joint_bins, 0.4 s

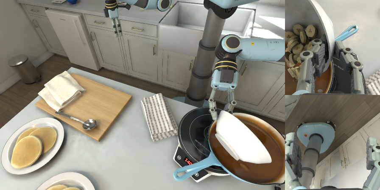R joints 30 0 86 0 -115 0, 516 -241 186, 0 0 -100, 0 -100 0, 104. L joints -25 49 128 -17 -85 83, 358 540 250, 50 72 -49, 81 -59 -5, 8. Torso joints 703. Camera 630 730 680, -15 -64 -75, -95 31 -7

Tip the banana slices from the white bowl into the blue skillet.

128 128 128 128 128 128 255 119 113 127 88 131 163 0 128
